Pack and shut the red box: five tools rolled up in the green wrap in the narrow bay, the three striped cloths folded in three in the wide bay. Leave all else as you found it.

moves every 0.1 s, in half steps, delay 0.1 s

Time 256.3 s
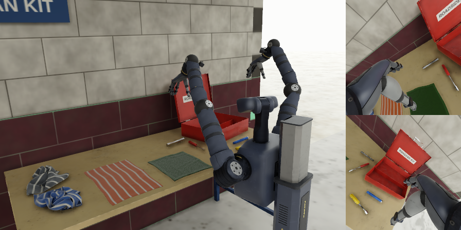C515 R632559702500600500431500573096t515488623i521606624m504606625r487607622l472604602e667573644 L510574656500600500569500427096t515512623i521394624m504394625r487393622l472396602e535579579

hold
L489498487500496500500
L474496469500490500500
L456494446500482500500
R498498496 L442492429500476500500
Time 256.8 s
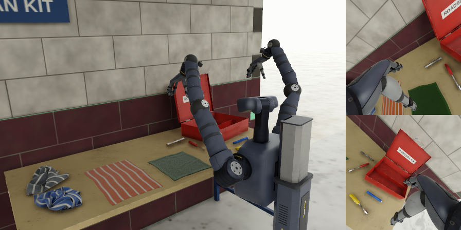C515 R632559703500600500431500573096t515488623i521606624m504606625r487607622l472604602e667573644 L506573652500600500572500431096t515512623i521394624m504394625r487393622l472396602e529577575

L438490421500474500500
L438490421500472500500
L438492424500472500500e463490441
L438492424500474500500
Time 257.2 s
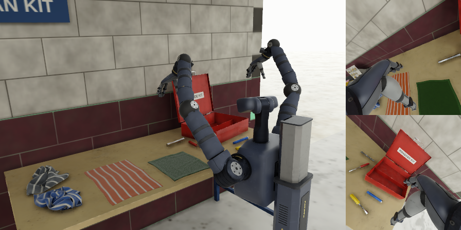C515 R631559702500600500431500573096t515488623i521606624m504606625r487607622l472604602e667573644 L492572635500600500585500447096t515512623i521394624m504394625r487393622l472396602e516575562

L438490421500474500500
L436490420498472499500
L437492423498472499500
L437492423500474500500
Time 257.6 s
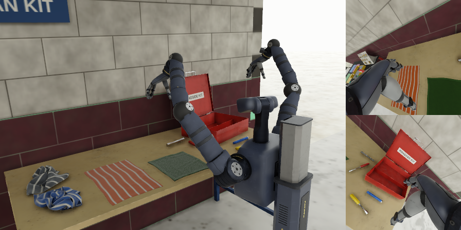C515 R631559702500600500431500573096t515488623i521606624m504606625r487607622l472604602e667573644 L478570618500600500594500466096t515512623i521394624m504394625r487393622l472396602e509574550

L438490421500474500500e486498457
L438490421500474500500e492496463
L439490422500472500500
L438492424499472502500
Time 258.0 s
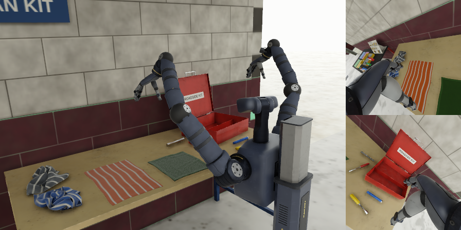C515 R632559702500600500431500573096t515488623i521606624m504606625r487607622l472604602e667573644 L465568601500600500599500485096t515512623i521394624m504394625r487393622l472396602e506574541

L436492424499474502500
L437492423500474500500
L442492426500474500500
L448492434497478501500
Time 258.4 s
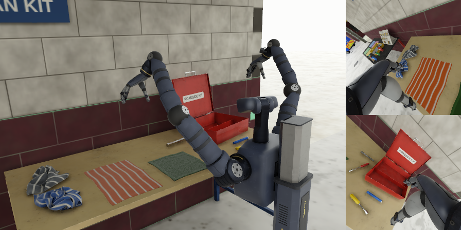C515 R631559702500600500431500573096t515488623i521606624m504606625r487607622l472604602e667573644 L451566584500600501600500506096t515512623i521394624m504394625r487393622l472396602e504575537

L460494450497482501500
L471496467500486500500
L483498481
L493500491499498502500
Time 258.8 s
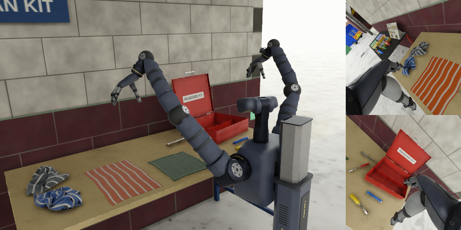C515 R631559702500600500431500573096t515488623i521606624m504606625r487607622l472604602e667573644 L443565574501600500598499518096t515512623i521394624m504394625r487393622l472396602e504575538

hold
hold
hold
hold
Le501494494
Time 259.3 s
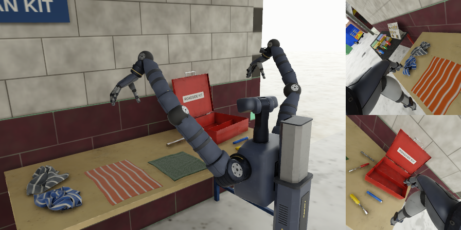C515 R632559702500600500431500573096t515488623i521606624m504606625r487607622l472604602e667573644 L442565574500600500598500518096t515512623i521394624m504394625r487393622l472396602e503575538

L500500500e498492487
Re518498501 Le492492482
Re521496501 Le487492478
R500502500e523494500 Le485492475
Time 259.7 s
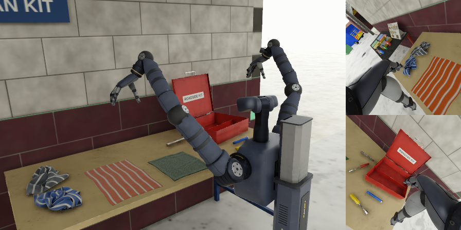C515 R632559702500600500431500573096t515488623i521606624m504606625r487607622l472604602e669573644 L442565574500600500598500518096t515512623i521394624m504394625r487393622l472396602e503574536

Re525494501 Le485490475
Re526494504 Le483488474
Re527492505 Le482486471
Re528492503 Le482486471
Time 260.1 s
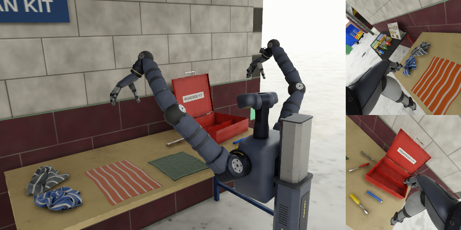C515 R632559702500600500431500573096t515488623i521606624m504606625r487607622l472604602e674572644 L442565574500600500598500518096t515512623i521394624m504394625r487393622l472396602e500572530

Re530492504 Le482484471
Re529490506 L500502500e481484473
Re529490506 Le481484473
Re529490506 Le483482474
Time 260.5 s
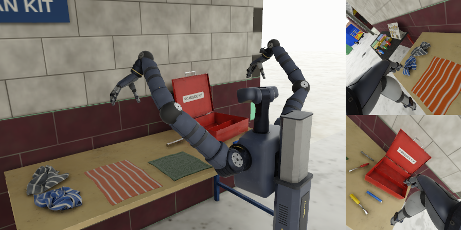C515 R632559702500600500431500573096t515488623i521606624m504606625r487607622l472604602e681570645 L442565574499600500598501519096t515512623i521394624m504394625r487393622l472396602e496568524

Re528490507 Le483480474
Re527490509 Le484480476
Re525490508 Le485480477
Re523492509 Le484480479
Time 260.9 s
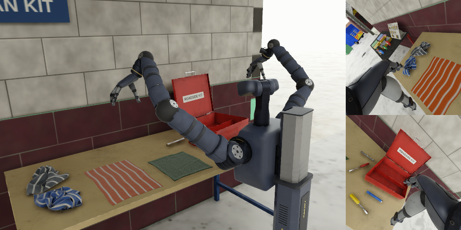C515 R632559702500600500431500573096t515488623i521606624m504606625r487607622l472604602e687568646 L442565574500600500598500518096t515512623i521394624m504394625r487393622l472396602e492564518

Re523492509 Le486480480
Re520492510 Le488480481
Re518494508 Le490480482
Re515494509 Le489480484
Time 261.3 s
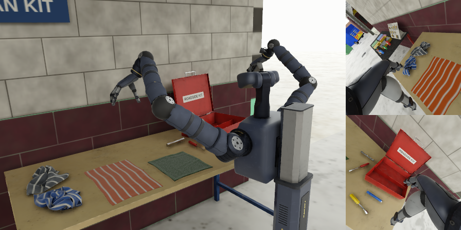C515 R632559702500600500431500573096t515488623i521606624m504606625r487607622l472604602e691566648 L442565574500600500598500518096t515512623i521394624m504394625r487393622l472396602e489560514

Re514494511 Le489480484
Re514496511 Le490480485
Re512498512 Le492480486
Re512498512 Le492480486
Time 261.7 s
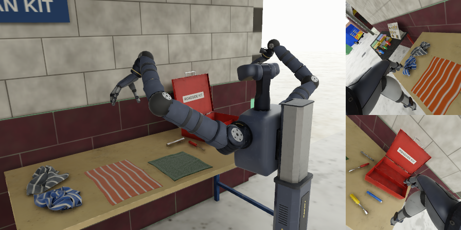C515 R632559702500600500431500573096t515488623i521606624m504606625r487607622l472604602e695565650 L442565574500600500598500518096t515512623i521394624m504394625r487393622l472396602e487555510

Re509500512 Le491478488
Re508502514 Le491478488
Re505504515 Le493478489
Re502504515 Le493478489
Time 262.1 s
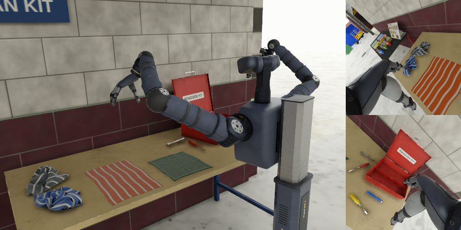C515 R632559702500600500431500573096t515488623i521606624m504606625r487607622l472604602e697565653 L442565574500600500598500518096t515512623i521394624m504394625r487393622l472396602e485551507

Re501508517 L500498500e493478489
Re497512521 Le493476489
Re492518525 Le495474488
Re488518523 Le496478491
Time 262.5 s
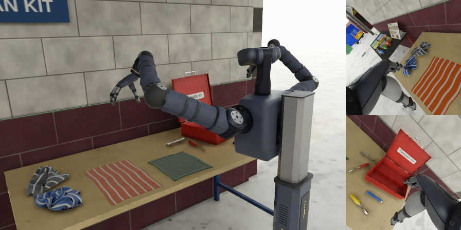C515 R632559702500600500431500573096t515488623i521606624m504606625r487607622l472604602e697567657 L442565574500600500598500518096t515512623i521394624m504394625r487393622l472396602e483546505

Re489514519 Le497484493
R500498500e488512516 Le496486495
Re487510513 Le498488496
Re488510512 L500498500e498490496
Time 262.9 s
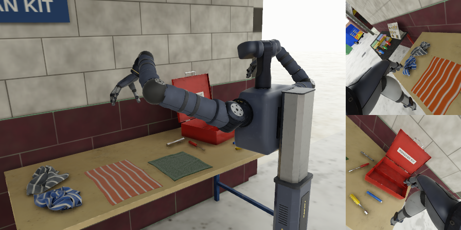C515 R632559702500600500431500573096t515488623i521606624m504606625r487607622l472604602e695571662 L442565574500600500598500518096t515512623i521394624m504394625r487393622l472396602e483542503

L500498500e498490499
Le499492497
hold
hold
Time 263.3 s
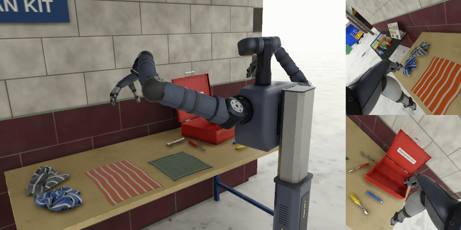C515 R632559702500600500431500573096t515488623i521606624m504606625r487607622l472604602e692573664 L442565574500600500598500518096t515512623i521394624m504394625r487393622l472396602e482540502

hold
hold
hold
R497504505499500502500
R490514513495502504500e490514508
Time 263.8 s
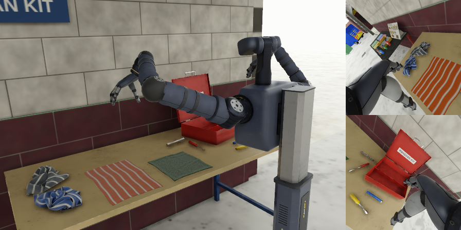C515 R632559702500600500431500573096t515488623i521606624m504606625r487607622l472604602e692573664 L442565574500600500598500518096t515512623i521394624m504394625r487393622l472396602e482540502

R483524525491506507500e487522511
R474536536489508510500e480528514
R465550544486508512500e474540517
R453560549483508513500e463542522
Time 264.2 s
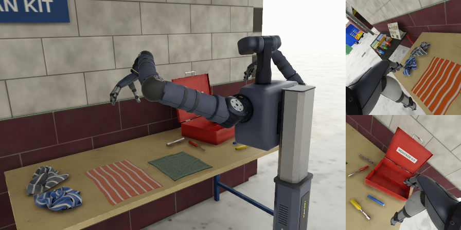C515 R627565708494600493434501576096t515488623i521606624m504606625r487607622l472604602e689577666 L442565574500600500598500519096t515512623i521394624m504394625r487393622l472396602e482539502

R437570551481510512500e455546525
R421580551481510512500e444548527
R404588548479508511500
R388592540482508508500
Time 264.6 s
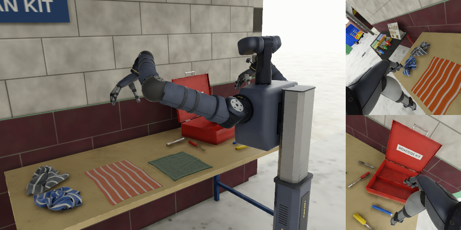C515 R612582719484596479439507579096t515488623i521606624m504606625r487607622l472604602e680587671 L442565574500600500598500518096t515512623i521394624m504394625r487393622l472396602e482539502

R372596531484506504500e417544525
R356596519487504502500e410536523
R345592506492502498500e402528521
R340586491496500495500e395522517
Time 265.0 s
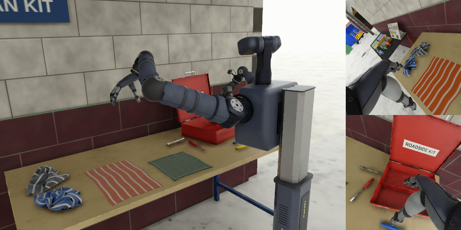C515 R583602724481593468442515580096t515488623i521606624m504606625r487607622l472604602e661596677 L442564574500600500598500518096t515512623i521394624m504394625r487393622l472396602e482539502

R338578478501498494500e392514513
R341568466507494492500e394504507
R348556458512492491500e394496502
R359546456518492490500e398490495
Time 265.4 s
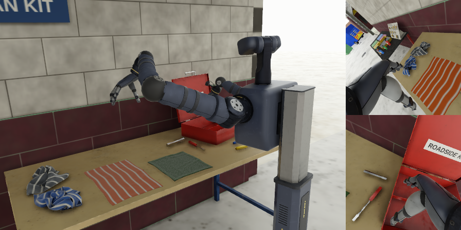C515 R548619719488594468440518578096t515488623i521606624m504606625r487607622l472604602e638599680 L442565574500600500598500518096t515512623i521394624m504394625r487393622l472396602e482539502

R372536454521492492500e405486492
R385526455523492493500e416480489
R400518457522492494500e424478487
R416510462521492496500e436478486
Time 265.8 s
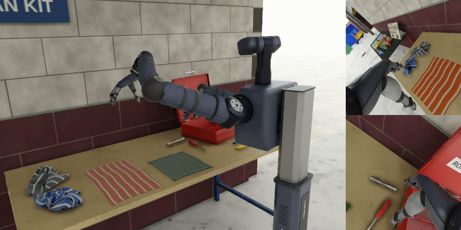C515 R521626710496598483436511576096t515488623i521606624m504606625r487607622l472604602e617596679 L442565574500600500598500518096t515512623i521394624m504394625r487393622l472396602e482540502

R431504468521492496500e446480484
R447502476518492497500e457484486
R460500481514494499500e471488490
R475498487510496499500e484492493
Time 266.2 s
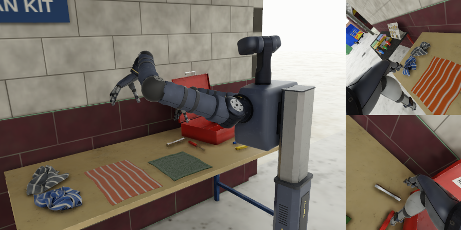C515 R507627705500600497432503573096t515488623i521606624m504606625r487607622l472604602e604591676 L442565574500600500598500518096t515512623i521394624m504394625r487393622l472396602e482539502

R490498494504498500500e492496498
R498500499
hold
hold
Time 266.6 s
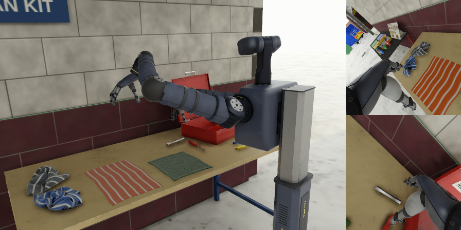C515 R505627704500600500431500572096t515488623i521606624m504606625r487607622l472604602e601590675 L442565574500600500598500518096t515512623i521394624m504394625r487393622l472396602e482539502

hold
R498512503t500507501i500493501m500492500r500493500l500495503
R493528508t500512501i500488501m500488500r500488500l500491505
R489542510t500512501i500487501m500488500r500488500l501491504
R487548513t500512500i500489500m500488500r500488500l501490504
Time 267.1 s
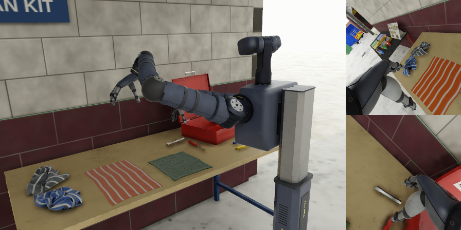C515 R504630705500600500431500573088t515495624i521598626m504599625r488599622l472599605e601591674 L442565574500600500598500518096t515512623i521394624m504394625r487393622l472396602e482539502

R486550515t500512500i500489500m500488500r500488500l500492503
R485550514t500504500i500499500m500499500r500494500
R487550513t501515500i500493500m500497500r500495500l500495500
R487550513502502501500t500501500i500499500m500499500
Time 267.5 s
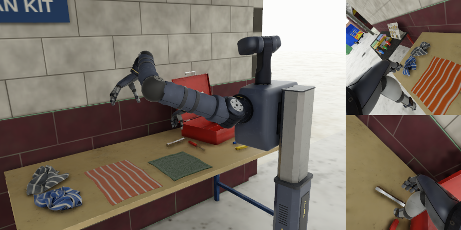C515 R501641708500600499431501572062t515508624i521585626m504586625r488585622l472589609e597595671 L442565574500600500598500518096t515512623i521394624m504394625r487393622l472396602e482539502

R486552515t500511499i500493499m500494499
R487550513t499497500i500499500m500497500
R488544512
R489538510i500502500
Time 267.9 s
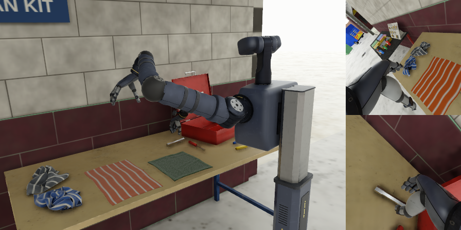C515 R498652711500600500432500573050t515517624i521580625m504583625r488583622l472585609e591598666 L442565574500600500598500518096t515512623i521394624m504394625r487393622l472396602e482539502

R492528509
R494520506
R496510502
hold
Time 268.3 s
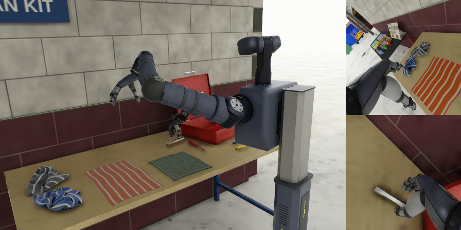C515 R496659713500600500432500573055t515512625i521582625m504583625r488583622l472585609e586598662 L442565574500600500598500518096t515512623i521394624m504394625r487393622l472396602e482539502

hold
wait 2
R500502500
R500506500
R500510500
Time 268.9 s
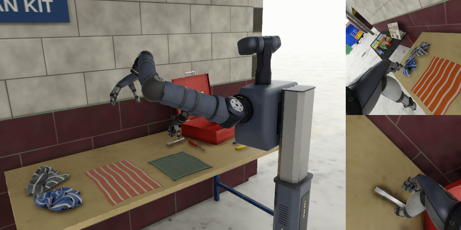C515 R496660713500600500432500573055t515512625i521582625m504583625r488583622l472585609e585599661 L442565574500600500598500518096t515512623i521394624m504394625r487393622l472396602e482539502

R500512500
R500512500
R500512500
R502512501
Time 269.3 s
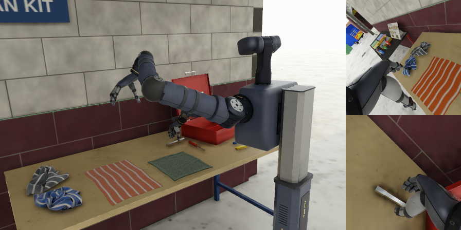C515 R496662713500600500432500573055t515512625i521582625m504583625r488583622l472585609e584599660 L442565574500600500598500518096t515512623i521394624m504394625r487393622l472396602e482539502

R502510501
R500510500
R500512500
R501512498
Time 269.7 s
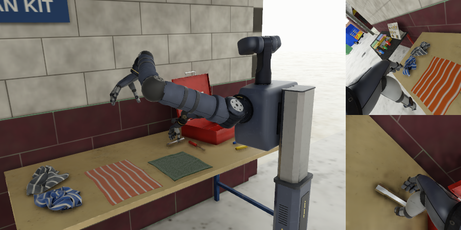C515 R496665713500600500432500573055t515512625i521582625m504583625r488583622l472585609e583600659 L442565574500600500598500518096t515512623i521394624m504394625r487393622l472396602e482539502

R500510500
R500510500
R500510500
R500512500
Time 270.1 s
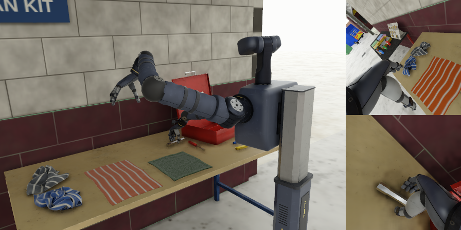C515 R496667713500600500432500573055t515512625i521582625m504583625r488583622l472585609e582600657 L442565574500600500598500518096t515512623i521394624m504394625r487393622l472396602e482539502

R500510500
R500510500
R500512500
R500500500
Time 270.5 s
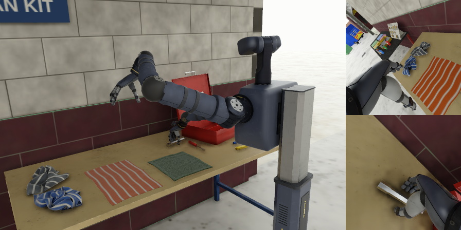C515 R496669713500600500432500573056t514511625i521582625m504583625r488583622l472585609e580600655 L442565574500600500598500518096t515512623i521394624m504394625r487393622l472396602e482539502

Rt501500500
hold
hold
hold
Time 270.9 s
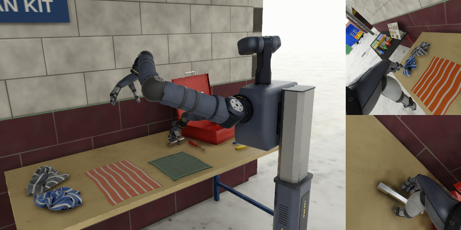C515 R496669713500600500432500573056t515511625i521582625m504582625r488583622l472585609e579600655 L442565574500600500598500518096t515512623i521394624m504394625r487393622l472396602e482539502

hold
R500498500t500501500i500498500m500498500r500498500l500497500
R500498500500498500500t500510500i500490500m500490500r500490500l500488500
Rt500512500i500488500m500488500r500488500l500486500
Rt500511500i500488500m500488500r500488500l500487500
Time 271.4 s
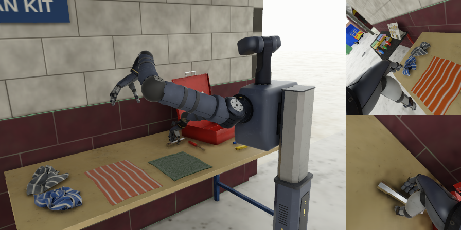C515 R496669713500600500431500572045t515517625i521576625m504576625r488576622l472577609e580600655 L442565574500600500598500518096t515512623i521394624m504394625r487393622l472396602e482539502

Rt500511500i500488500m500488500r500488500l500488500
Rt500511500i500489500m500489500r500489500l500495500
Rt500507500i500494500m500494500r500494500l500495500
Rt501505498i500497499m500498499r500497500
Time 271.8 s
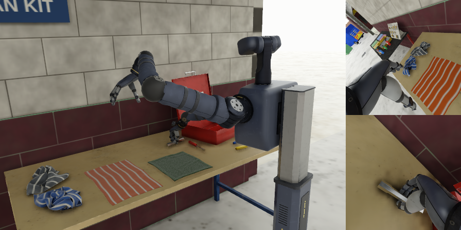C515 R496669713500600500431500572017t515529625i521562626m504562626r488562622l472565609e580600655 L442565574500600500598500518096t515512623i521394624m504394625r487393622l472396602e482539502

Rt502515495i500493497m500497498r500495500l500495500
Rt502522492i499489496m500495497
R500494500t501522492i499488496m500494498r500495498
R501474494t501522492i499487496r501494498
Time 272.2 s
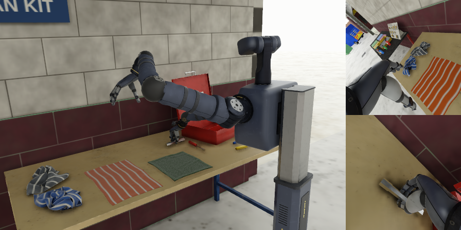C515 R496669713500600500431500572014t516532624i521561625m504561625r487559623l472559609e580600655 L442565574500600500598500518096t515512623i521394624m504394625r487393622l472396602e482539502

R502452485i500486495
R504440470500502500500t500520492r501496498
R506442450t499519493i500488496m501496498
R508462428498504499500t499518494
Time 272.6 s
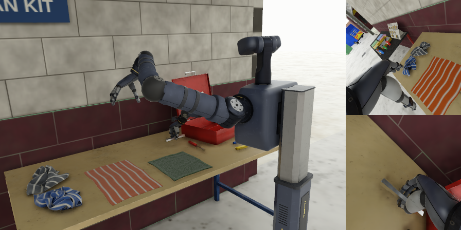C515 R497659708500600501432499573014t516532624i521561625m504560625r488558622l472559609e588601662 L442565574500600500598500518096t515512623i521394624m504394625r487393622l472396602e482539502

R508482409498506499500t499517494i499489496m500497498r500498499
R506494399498506499500
R506498399500504500500t498516495m500497499e513518498
R506496399500506500500e506516494
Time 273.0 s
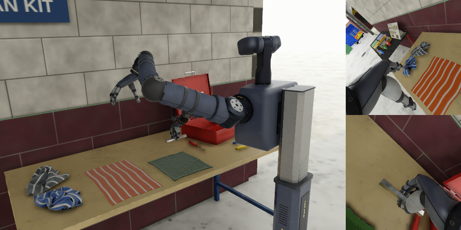C515 R498655689500600500435500576014t516532624i521561625m504560624r487559622l472559609e595605666 L442565574500600500598500518096t515512623i521394624m504394625r487393622l472396602e482539502

R507496397498506499500t499517494e497516489
R507496397498506499500
R506496399498506499500
R507498402498506499500
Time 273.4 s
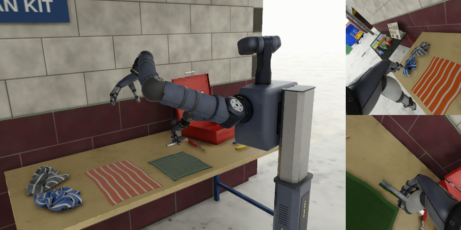C515 R500654667500600500439499579014t515532624i521561625m504560625r487559622l472559609e596609663 L442565574500600500598500518096t515512623i521394624m504394625r487393622l472396602e482539502

R505496401500506500500
R508496400500506500500
R508496400498504499500e473512468
R507502402498504499500e470512464
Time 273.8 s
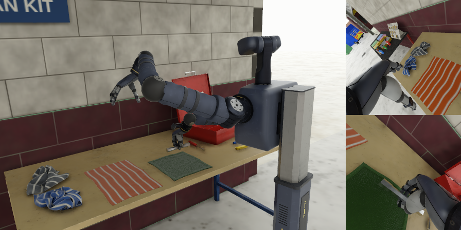C515 R501654645499600500442499582014t515532624i521561625m504560625r487559622l472559609e591614657 L442565574500600500598500518096t515512623i521394624m504394625r487393622l472396602e482539502

R507510406500506500500e472516458
R506522420
R506532436e482510471
R503532455e484494488
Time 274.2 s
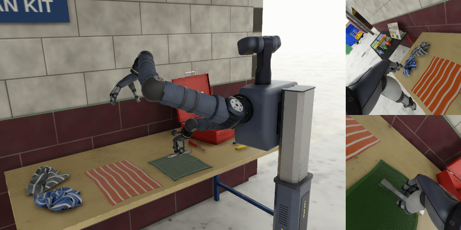C515 R502657626499600500445500583014t515532624i521561625m504560625r487559622l472559609e586617649 L442565574500600500598500518096t515512623i521394624m504394625r487393622l472396602e482539502

R503524472e486486496
R501512487e491490499
hold
R500498500
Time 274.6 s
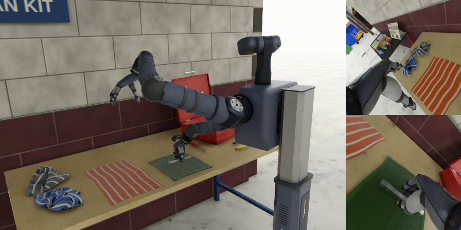C515 R503662621500600500445500583014t515532624i521561625m504560625r487559622l472559609e583616647 L442565574500600500598500518096t515512623i521394624m504394625r487393622l472396602e482539502

Rt498517494r501496498
R500500500
R502508501500496500500
R502516501500494500500e502494508
R502518501500492500500
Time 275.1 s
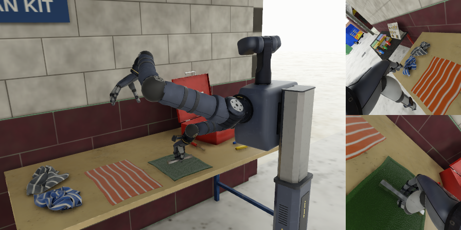C515 R503662621500600500444500583014t515532624i521561625m504560625r488559621l472559609e583616647 L442565574500600500598500518096t515512623i521394624m504394625r487393622l472396602e482539502

R499518502500492500500
R500520500500492500500
R502518501500494500500t499513496i500492497m500497499r500498499
R502510501500496500500t499505499i500497499m500499500r500499500
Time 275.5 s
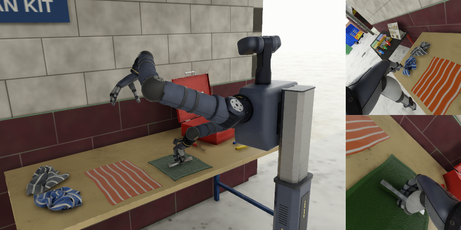C515 R503667621500600500439500579014t515532624i521561625m504560625r488559621l472559609e584616648 L442565574500600500598500518096t515512623i521394624m504394625r487393622l472396602e482539502

Rt500499500i500501500m500501500r500501500l500501500
Rt500498500i500502500m500502500r500502500l500503500
Rt500497500i500503500m500504500r500503500l500504500
Rt500496500i500504500m500505500r500505500l500505500
